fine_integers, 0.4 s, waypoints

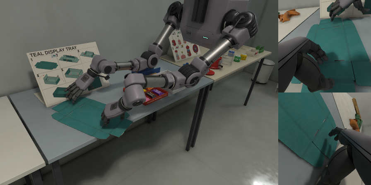R 676 -264 784, 12 -38 -92, 91 42 -5, 96, tips 15 -38 106, 29 132 105, 5 133 105, -19 133 102, -45 125 82. L 626 41 801, -25 -25 -94, -77 64 3, 46, tips 15 -16 124, 23 -76 125, 5 -77 125, -13 -77 122, -34 -77 110. Base. Camera 997 718 1378, -52 -70 -49, -82 57 6
67594,-26429,78383,14950,23732,-3741,9600,1517,-3791,10644,2905,13234,10450,500,13325,10503,-1896,13312,10204,-4497,12501,8171,62636,4079,80145,11943,-25283,1765,4618,1467,-1563,12421,2315,-7640,12507,500,-7722,12529,-1348,-7722,12168,-3430,-7682,10985,0,0,0

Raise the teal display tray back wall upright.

67610,-26523,78342,14974,23725,-3752,9600,1439,-3884,10641,2851,13200,10512,500,13325,10499,-1934,13324,10192,-4503,12525,8195,61879,6831,81601,14855,-20715,2325,4530,1457,-1640,12427,2321,-7646,12504,500,-7682,12536,-1308,-7778,12171,-3429,-7702,10984,1,1,0
